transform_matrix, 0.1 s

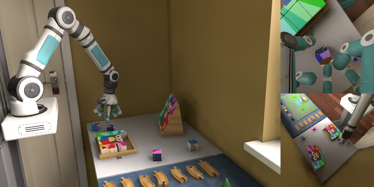R 420 248 98, -19 0 -98, 10 100 -2, 45, tips 0 -47 146, 26 -8 108, 13 18 147, -13 18 147, -25 -8 108. Base. Camera 258 -1185 631, 24 93 -27, 96 -26 -6
matrix: -0.978 0.097 -0.187 0.420 0.099 0.995 -0.003 0.248 0.186 -0.021 -0.982 0.098; gripper: 0.045; thumb: 0.000 -0.047 0.146; index: 0.026 -0.008 0.108; middle: 0.013 0.018 0.147; ring: -0.013 0.018 0.147; little: -0.025 -0.008 0.108
base: 0.000 0.000 0.000

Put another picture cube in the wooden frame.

matrix: -0.943 -0.309 -0.124 0.399 -0.312 0.950 0.001 0.272 0.118 0.039 -0.992 0.096; middle: 0.014 0.018 0.147; ring: -0.013 0.019 0.147
